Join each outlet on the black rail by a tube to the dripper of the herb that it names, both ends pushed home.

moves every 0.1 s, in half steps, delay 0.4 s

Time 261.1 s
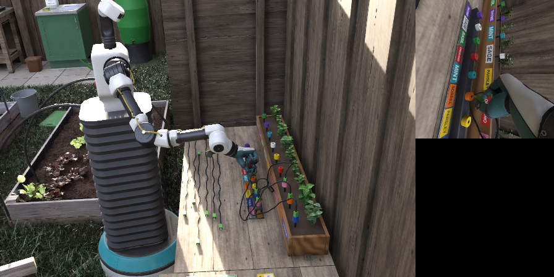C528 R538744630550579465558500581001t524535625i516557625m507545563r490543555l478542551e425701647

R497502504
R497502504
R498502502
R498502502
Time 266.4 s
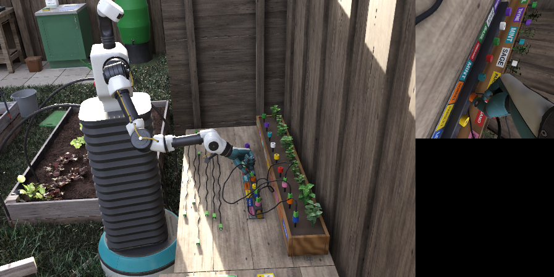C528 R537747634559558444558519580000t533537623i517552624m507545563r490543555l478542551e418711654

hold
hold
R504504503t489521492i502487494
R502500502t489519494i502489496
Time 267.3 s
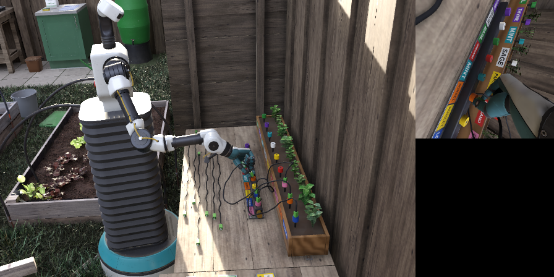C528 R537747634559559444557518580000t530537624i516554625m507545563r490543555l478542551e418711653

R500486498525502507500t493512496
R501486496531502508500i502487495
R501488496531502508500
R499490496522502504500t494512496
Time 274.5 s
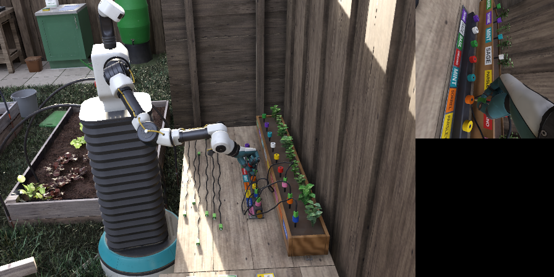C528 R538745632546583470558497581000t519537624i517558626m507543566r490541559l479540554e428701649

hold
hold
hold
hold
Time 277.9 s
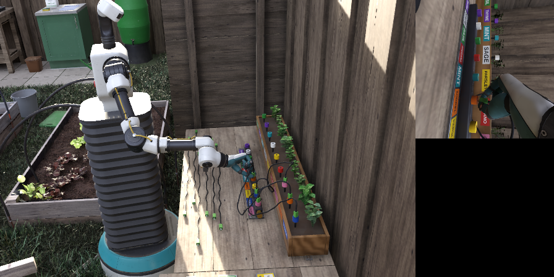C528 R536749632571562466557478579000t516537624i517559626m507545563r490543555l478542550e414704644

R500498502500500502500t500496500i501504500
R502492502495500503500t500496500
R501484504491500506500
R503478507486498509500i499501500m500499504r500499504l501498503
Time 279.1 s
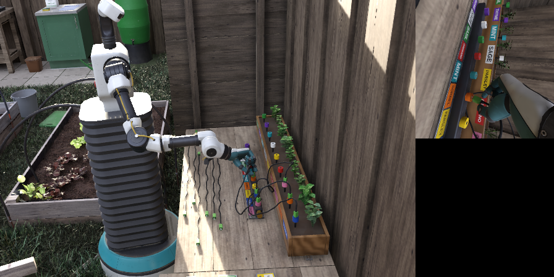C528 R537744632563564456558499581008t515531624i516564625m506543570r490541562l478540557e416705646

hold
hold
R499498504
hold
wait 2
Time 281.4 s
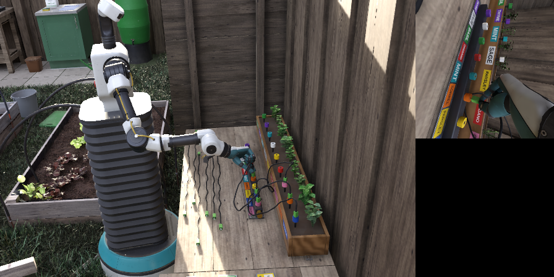C528 R537743633563564456558499581000t515538624i519555626m506543570r490540562l479539555e415706646

hold
R496510497m500501498l500501499
R495516495m500501498r500501499l500501499
R493522494
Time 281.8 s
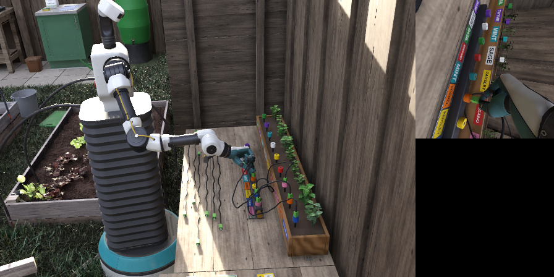C528 R537744633563564456558499582000t514539624i518555626m506543566r490540558l479540553e415706646

R491530492
R491534492m500501499r499501499l500501499
R491536492
R491536492
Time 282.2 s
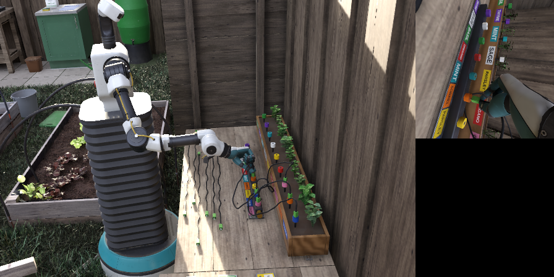C528 R537744633564563456558499582000t513539624i517555626m506544563r490542557l478541551e415706646

R491536492
hold
R493530494
hold
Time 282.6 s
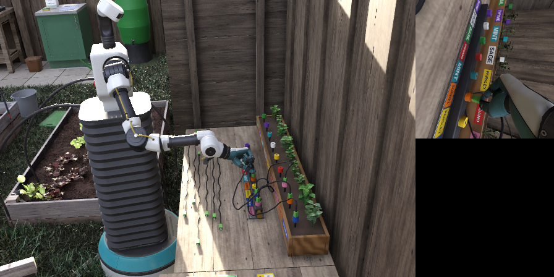C528 R536744632565562456558498582000t513539624i517555626m506545562r490542556l478542551e415706646

hold
hold
hold
R495518497
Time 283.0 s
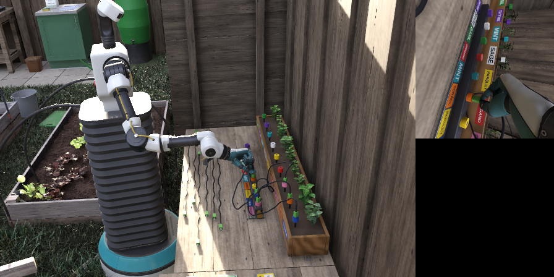C528 R536745632565562456558498582000t513541624i517556626m506545562r490542556l478542551e415706647

R498506500
R500500502
R499494504
R499488504
R501484504
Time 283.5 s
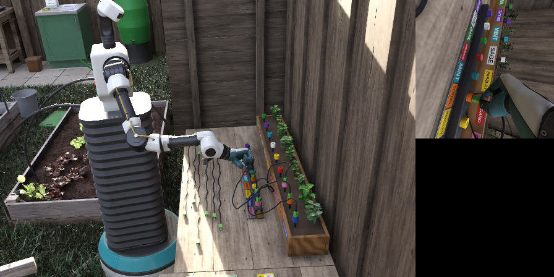C528 R537745633564563456558498582000t513540624i517556626m506545562r490542556l478542551e415706647

hold
R499486504
hold
hold
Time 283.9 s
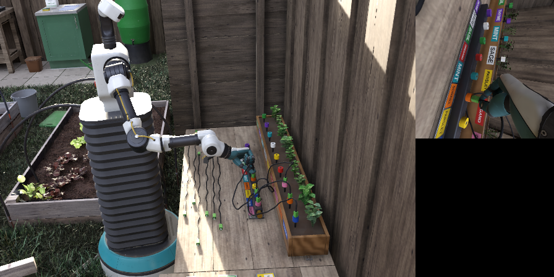C528 R537745633562565456558500581000t515540624i518556626m506545562r490542556l478542551e415706646

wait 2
R498494502t502519492r500501500
R498496502t501512495i501485493m500499503r500500502l500499501
Rt500499499i499498498m500499506r500499503l501498505
R491494504t500491500i498509499m500498509r500498507l500499506
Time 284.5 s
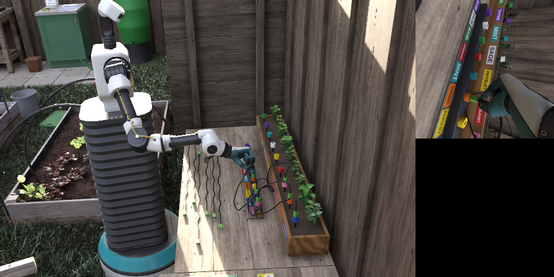C528 R537744633562565456558500581000t516540624i518555626m506545562r490542556l478542551e416706647

R476488516500502500500t499490500i498510499m500499508r500499504l501498507
R457486528500506502500t499491500i498510500m500499504l501499504
R439470540500510502500t500496500i499504500m500500502r500500502l501499503
R429450549500514500500m500500501
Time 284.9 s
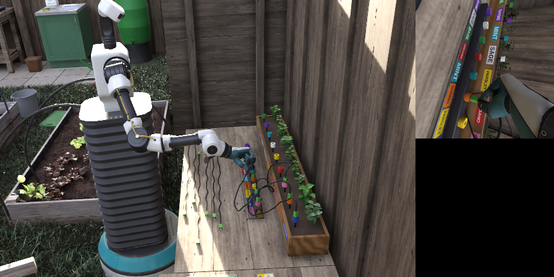C528 R537744633563564456558500581000t516536624i517556625m506544569r490541560l478540555e415706647

R431430549506518501500r500500502
R443424547511522504500r500500502
R461440549520520510500
R475466554530518514500r500499501
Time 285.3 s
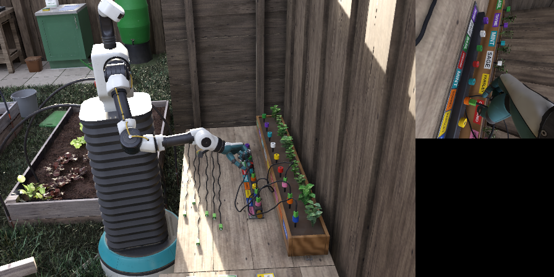C528 R526738639559564451563501578011t515528624i515565625m507543573r490541564l479539560e404703640

R484486556536516516500
R488494557536516516500
R488496557534516515500
R487496554534514515500
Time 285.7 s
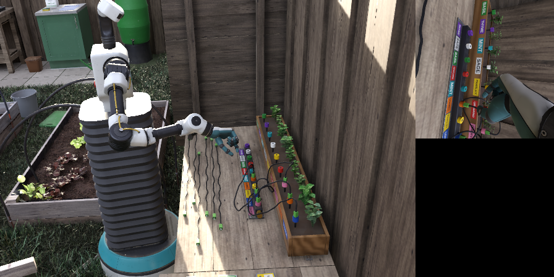C528 R517727649549574453573495568011t515528624i515565625m507543574r490541566l479539560e400692632

R487496554534514515500
R486498556536514516500
R486500556536514516500
R487502554534514515500
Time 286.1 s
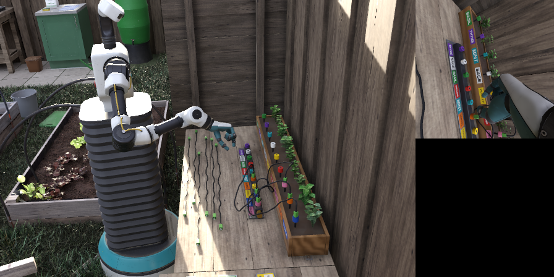C528 R513727661536588468581488557011t515528624i515565625m507543574r490540566l479539560e403697635

R487506554534514515500
R487508554534514515500
R487510554536514516500
R487512554536514516500
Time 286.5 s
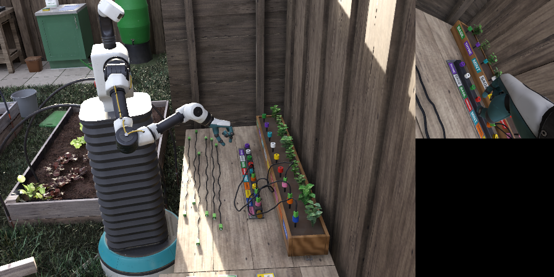C528 R510728674522597490588484544011t515528624i515565625m507543574r490540566l479539560e405702640

R487514554534514513500
R487518554534514513500
R485520554534514515500
R485522552534514515500
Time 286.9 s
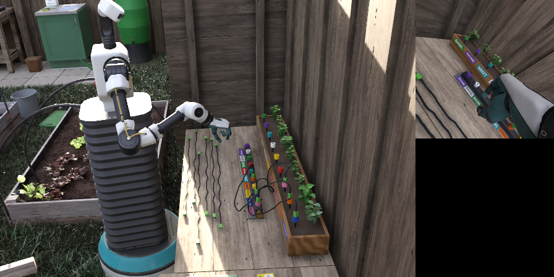C528 R507730684513599510593485532011t515528624i515565625m507543574r490540566l479539560e405708645

R485524552534514515500
R485524554536514516500
R485524554536514514500
R486528556534514513500
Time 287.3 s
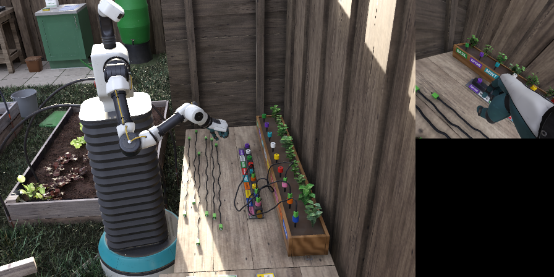C528 R504734695505594533597488519011t515528624i515565625m507543574r490540566l479539560e404714652

R486546556530512512500
R489564555524510511500
R491566543515506507500
R496552528
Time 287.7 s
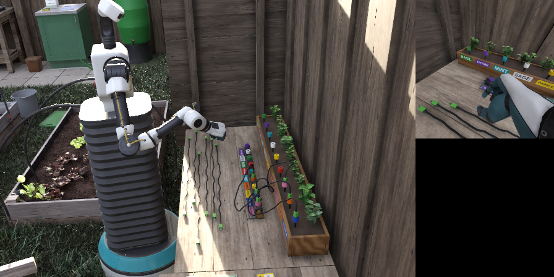C528 R500741708500582557600496506011t515528624i515565625m507543574r490540566l479539560e400721660

R500528512
hold
hold
hold
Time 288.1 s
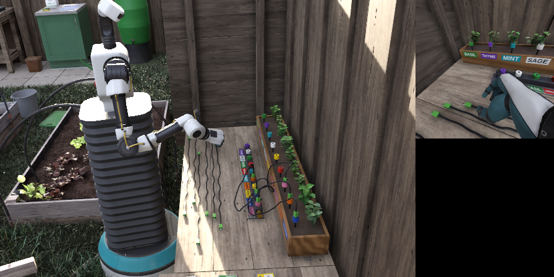C528 R499752716498576565600500503011t515528624i515565625m507543574r490540566l479539560e396727672

hold
hold
hold
R502498502
hold
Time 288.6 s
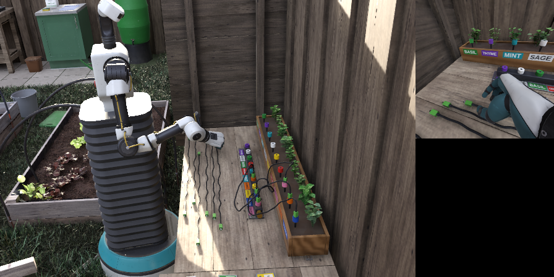C528 R499753716498577564600500503011t515528624i515565625m507543574r490540566l479539560e396728673

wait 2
R501506523500498500500
R501516543
R502528558500498500500
R502534558500498500500
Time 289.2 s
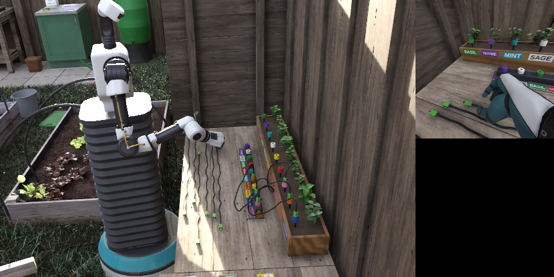C528 R499753716498577564600500503011t515528624i515565625m507543574r490540566l479539560e396728674

R502532539
R502524519
R502512502
hold
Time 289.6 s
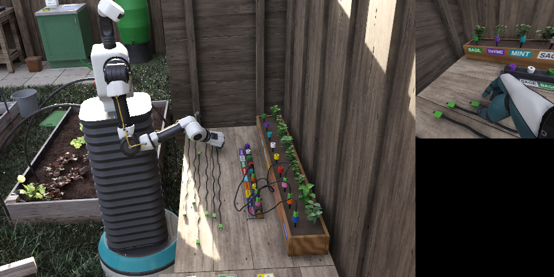C528 R499759726497576564600500504011t515528624i515565625m507543574r490540566l479539560e396731687

hold
hold
R499498504
Rt500504500i500497500
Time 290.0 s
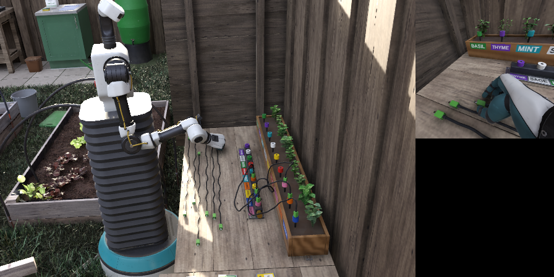C528 R500762728497576565600500504011t515528624i515565625m507543574r490540566l479539560e397732690

hold
Rt500504500i500497500
Rt500503500i500497500
Rt500503500i500497500
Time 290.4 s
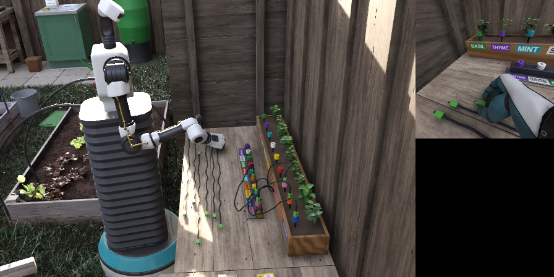C528 R500762728497576564600500504010t515529624i515565625m507543574r490540566l479539560e397732690

Rt499503500i500497500
Rt499504500i500496500
Rt500504499i500496499
Rt502514495i503487495m500500498r500501498l500501498
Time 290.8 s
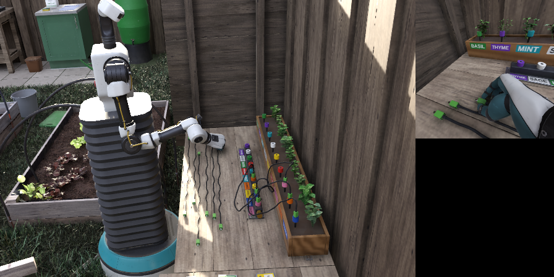C528 R500762728497576564600500504003t515534624i516561625m507543574r490540566l479539560e397732690

Rt503523490i504477490m500500497r500500497l501500497
Rt503526488i504475488m500500497r500500497l501500497
Rt503525489i502474488m500500497r500500497l501500497
Rt506523490i499474487m500500497r500500497
R500498502m500500497r500500497l500500498
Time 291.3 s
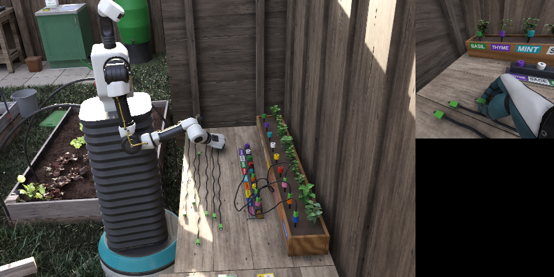C528 R500762728497576564600500504000t515536624i517559625m507543573r490541564l479539559e397732690

Rt508524490m500500497r500501497l500500498
hold
R499486504i505474488m500500497r500501498l500501498
R499464504
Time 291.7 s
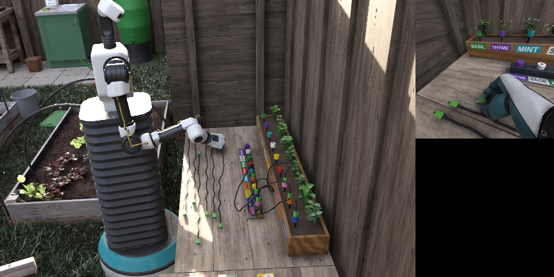C528 R500762728497576564600500504000t513538623i516559625m507543569r490540561l479539555e397732690

R502434502498498500500
R504408499496496497500i505475488m500501498r500501498l500501499
R513400495489494494500
R527408489480488490500
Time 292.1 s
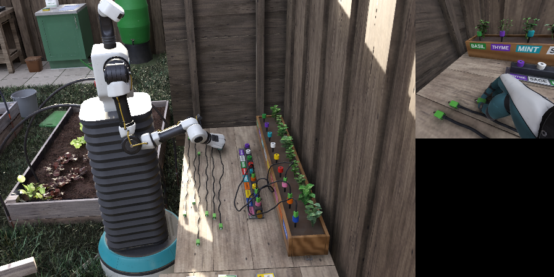C528 R500761728497576564600500504000t516537624i516558625m507543565r490541558l478540553e397732690

R538424485472482486500
R542436482469480483500
R543446480469480483500
R541450482469480483500
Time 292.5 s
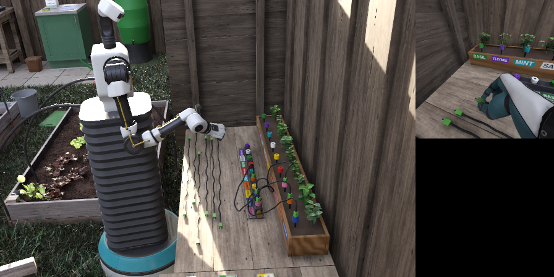C528 R502743727498580560600497507000t517537624i516558625m507544563r490542556l478541552e404731688

R539450481469480483500t502525489m500501500r499501500l500501499
R538450483469480483500
R538456483469482483500
R540460484469482481500
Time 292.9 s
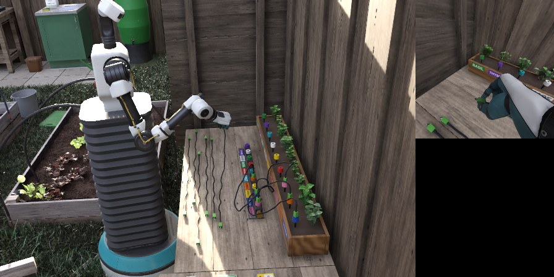C528 R511731722501592539596489525000t517537624i516558625m507544563r490542556l478541552e418727690

R538466483469482481500
R537470481469482483500
R537472481469480483500
R539476481469480483500
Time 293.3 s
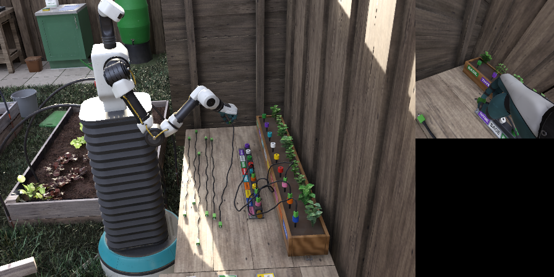C528 R519723718507597522591485538000t517537624i516558625m507545563r489543556l478542551e429723693

R538480483469480481500
R536484483467482481500
R537488481467482483500
R537492481469482483500
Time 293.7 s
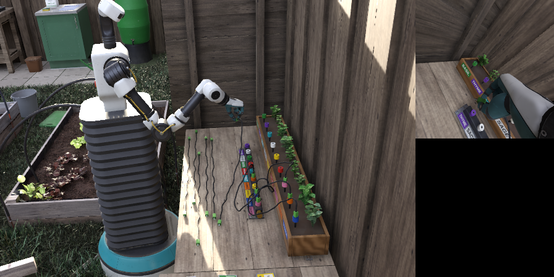C528 R527718713517598502583484554000t517537624i516558625m507545563r489543556l478542551e436718696

R537494481469480483500
R537494481469480481500
R547498481469482481500
R565506483471484484500
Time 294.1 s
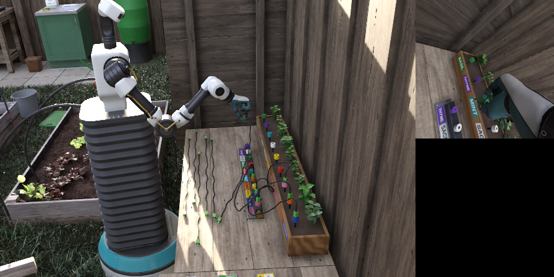C528 R536715708530594484573489567000t517537624i516558625m507545563r489543556l478542551e441715699

R582518488478486489500
R593528495489492494500
R580536498
R547542500
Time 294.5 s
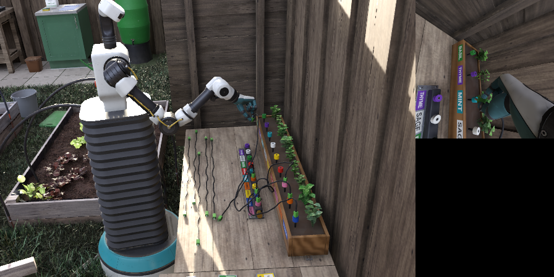C528 R546715703544584469562496578000t517537624i516558625m507545563r489543556l478542551e445712700

R518532502
R502516502
hold
Rt501525489i505474488
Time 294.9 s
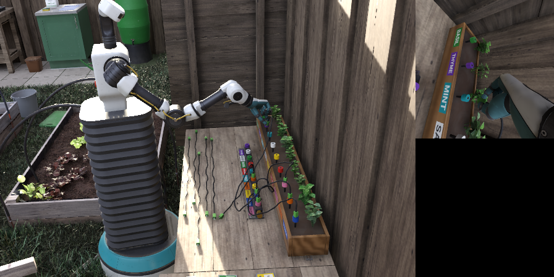C528 R564722702548581466558500581000t517537624i516558625m507545563r489543556l478542551e453704702

hold
hold
hold
R496494501
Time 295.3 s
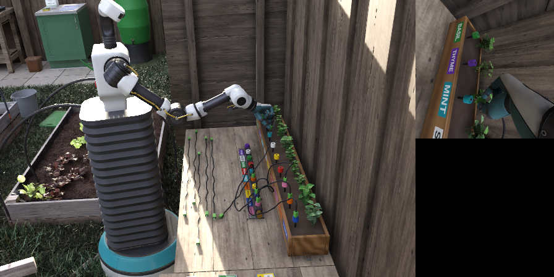C528 R565726702549580466558499581000t517537624i516558625m507545563r489543556l478542551e453704702

hold
hold
hold
R498502502496500497500
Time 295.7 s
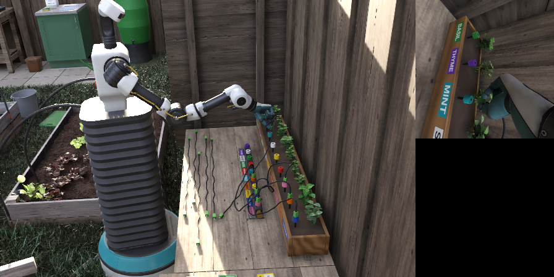C528 R565726702549580466558499581000t516537624i516559625m507545563r489543556l478542551e453704702

R498508502493500496500
R495510503495500497500
R497508504
R498508502503500496500
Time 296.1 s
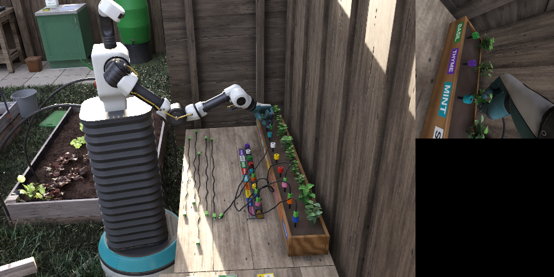C528 R565725702549580466558499581000t516537624i516559625m507545563r489543556l478542551e452704703

R496510501505498495500
R494510499506494493500
R492512498504490491500
R492516500499500484500
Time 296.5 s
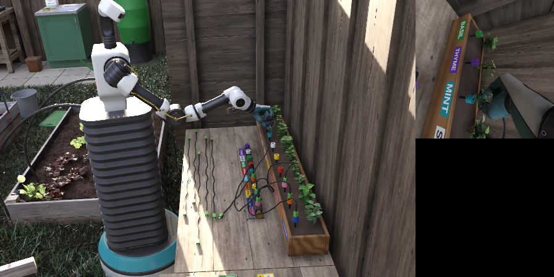C528 R565728702550578464558500581000t516537624i516559625m507545563r489543556l478542551e451706703

R491520504494512478500
R490522508491518476500
R490522508490516478500t506524490i505474487
R491522502495504485500
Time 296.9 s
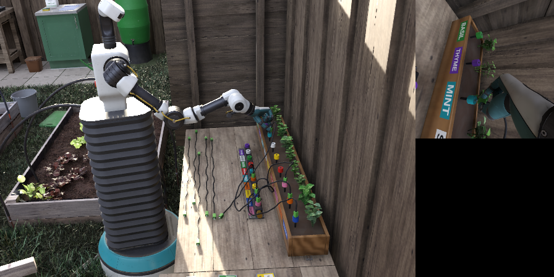C528 R564729702557576468555494583000t514537623i516559625m507545563r489543556l478542551e448709701

R494520499499492494500t509523490
hold
hold
hold
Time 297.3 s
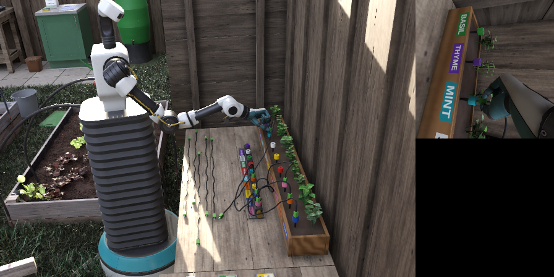C528 R563730703565564459562487578000t511538623i516559625m507545563r489543556l478542551e441716705

Rt511523490i505474488
hold
hold
hold
